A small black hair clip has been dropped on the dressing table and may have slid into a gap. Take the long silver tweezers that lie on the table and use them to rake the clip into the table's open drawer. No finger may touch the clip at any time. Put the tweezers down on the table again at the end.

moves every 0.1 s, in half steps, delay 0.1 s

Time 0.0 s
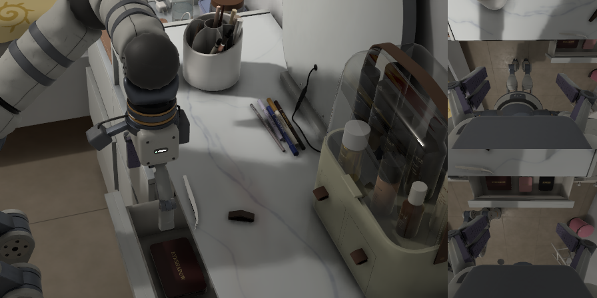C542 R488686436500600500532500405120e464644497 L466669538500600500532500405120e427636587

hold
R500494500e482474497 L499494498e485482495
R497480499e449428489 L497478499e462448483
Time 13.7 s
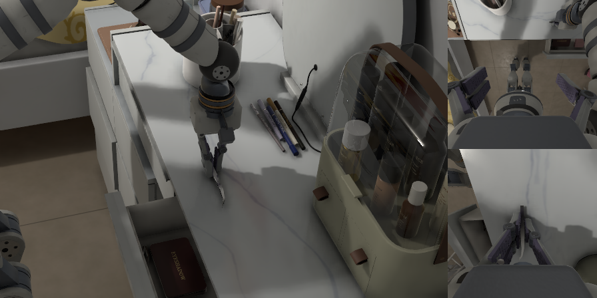C542 R511735506500600500597500526007e461632497 L466646538500600500532500405120e406602567

hold
hold
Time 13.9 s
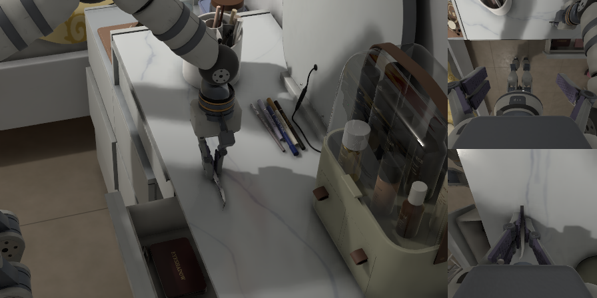C542 R511736506500600500596500526007e462633497 L466646538500600500532500405120e406602567

hold
R500502500500500500529
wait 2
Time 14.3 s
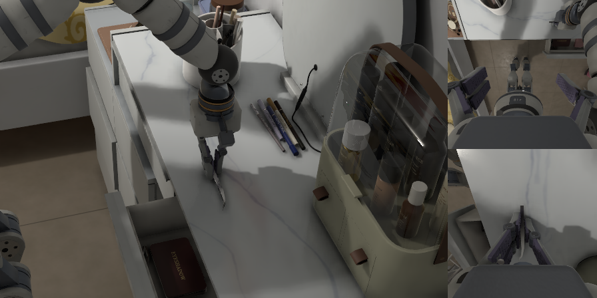C542 R511736506500600500597500526007e462633497 L466646538500600500532500405120e406602567

R500500500
hold
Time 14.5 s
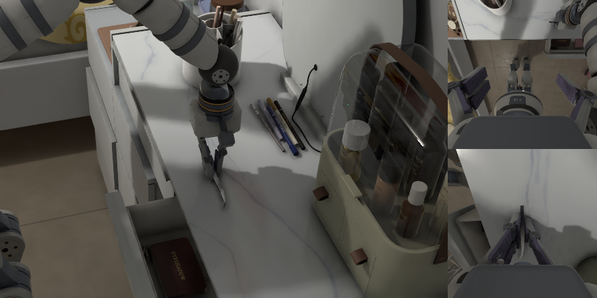C542 R511736506500600500597500526009e462633497 L466646538500600500532500405120e406602567

hold
hold
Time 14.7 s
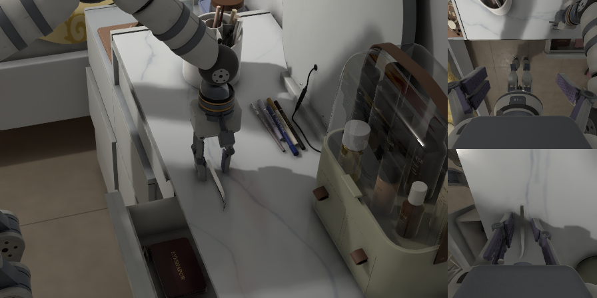C542 R511736506500600500597500526036e462633497 L466646538500600500532500405120e406602567

hold
R500494500
R500484500
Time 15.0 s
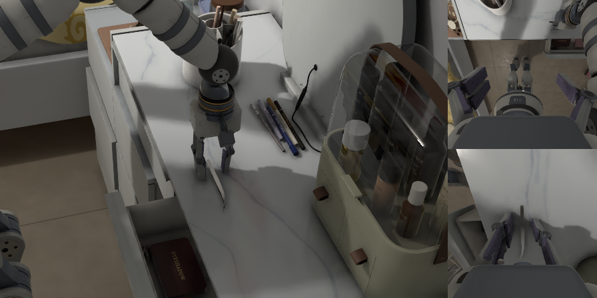C542 R511736506500600500597500526036e462633497 L466646538500600500532500405120e406602567

R497464499
R493442497
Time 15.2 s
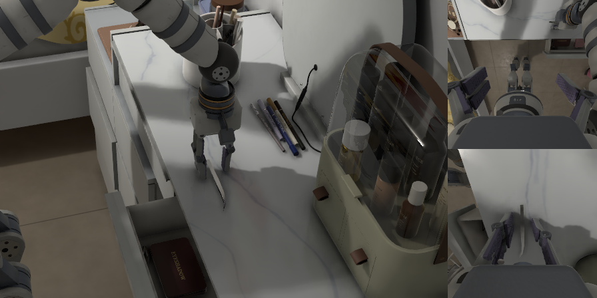C542 R511734506500600500597500526036e461632497 L466646538500600500532500405120e406602567

R484420493e464444498
R472408492
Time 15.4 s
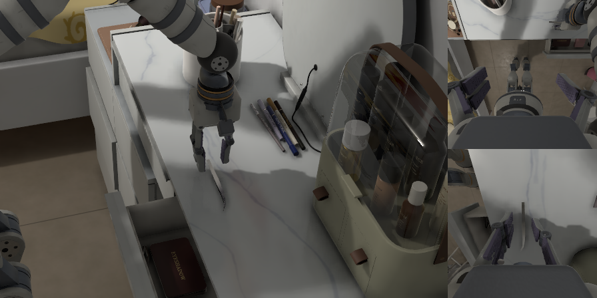C542 R510727506501600500596499526036e459628496 L466646538500600500532500405120e406602567

R465412488
R468426489
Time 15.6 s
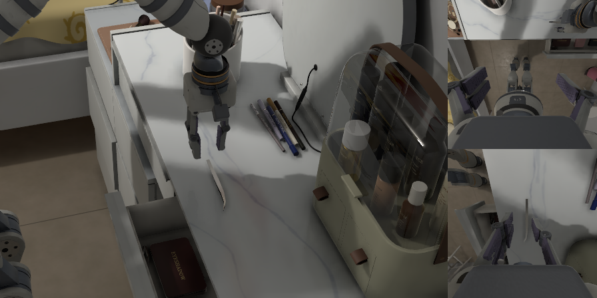C542 R507718505501600501597499526036e455622496 L466646538500600500532500405120e406602567

R476448491
R485470495
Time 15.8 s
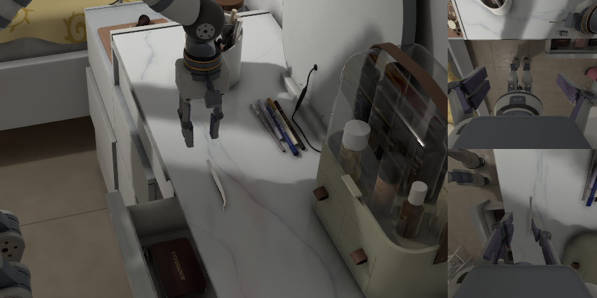C542 R504711504501600501597499526036e450616495 L466646538500600500532500405120e406602567

R491484496
hold
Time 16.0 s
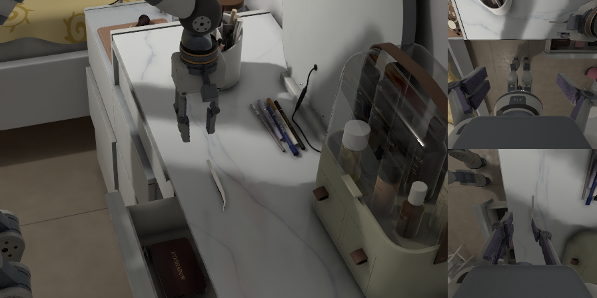C542 R503709503501600500597499526036e448613494 L466646538500600500532500405120e406602567

hold
hold
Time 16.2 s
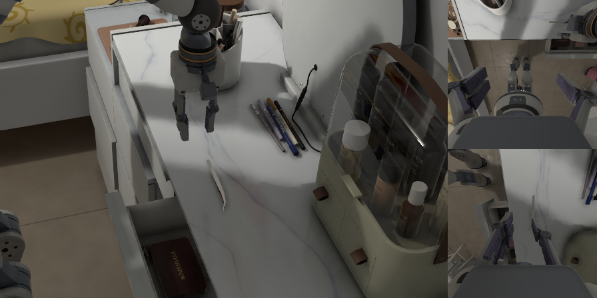C542 R502708503500600500596499526036e447613494 L466646538500600500532500405120e406602567

hold
hold
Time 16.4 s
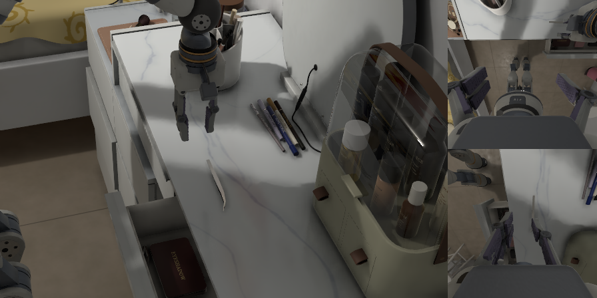C542 R502708503500600500596500526036e447613494 L466646538500600500532500405120e406602567

hold
hold
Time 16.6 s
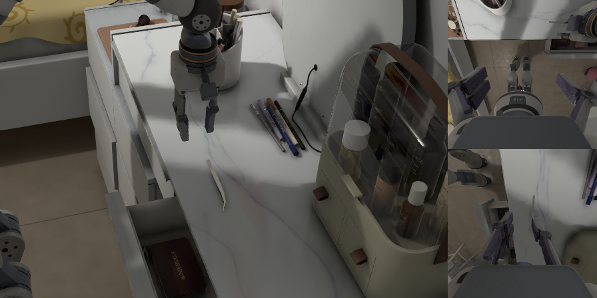C542 R502708503500600500596500526036e447613494 L466646538500600500532500405120e406602567

hold
hold
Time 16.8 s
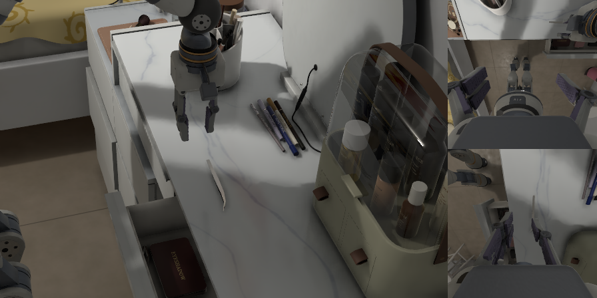C542 R502708503500600500596500526036e447613494 L466646538500600500532500405120e406602567

done
